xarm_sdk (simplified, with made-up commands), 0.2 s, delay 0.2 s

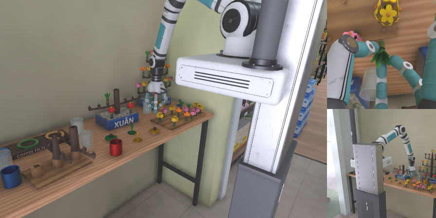R 548 -179 86, 0 0 -100, 93 36 0, 25, tips 0 -20 145, 105 -34 137, 12 17 145, -12 17 145, -107 -35 134. Base. Camera -183 727 500, 56 -75 -34, -79 -61 5
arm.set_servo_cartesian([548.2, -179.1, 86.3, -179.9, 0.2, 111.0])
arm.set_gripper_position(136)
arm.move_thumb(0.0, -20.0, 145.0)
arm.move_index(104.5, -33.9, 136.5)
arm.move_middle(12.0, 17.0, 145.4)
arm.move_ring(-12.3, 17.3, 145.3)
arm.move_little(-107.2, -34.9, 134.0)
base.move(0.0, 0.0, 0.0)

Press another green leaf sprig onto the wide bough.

arm.set_servo_cartesian([600.8, -130.2, 150.4, -179.9, 0.4, 98.9])
arm.set_gripper_position(40)
arm.move_thumb(0.0, 3.3, 129.6)
arm.move_index(100.3, -32.5, 139.6)
arm.move_middle(-1.5, -1.6, 132.1)
arm.move_ring(1.4, -1.3, 132.2)
arm.move_little(-98.8, -32.1, 140.0)
base.move(-0.1, 0.2, 0.0)
